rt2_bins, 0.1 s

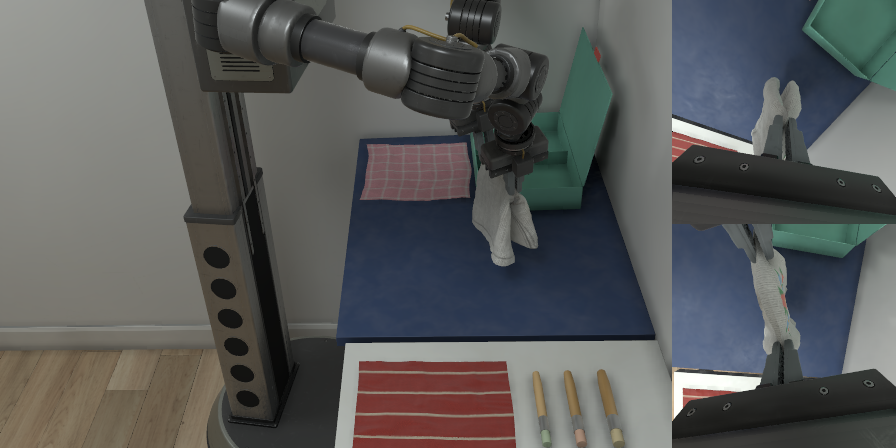R 519 -108 241, 1 29 -96, 88 46 15, 4. L 461 1 241, 16 0 -99, 88 46 14, 6. Base. Camera 555 -1422 1093, -23 78 -57, 97 22 -9

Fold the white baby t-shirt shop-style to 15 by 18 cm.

0 125 131 126 128 127 139 255 120 127 126 128 128 138 244 128 128 128
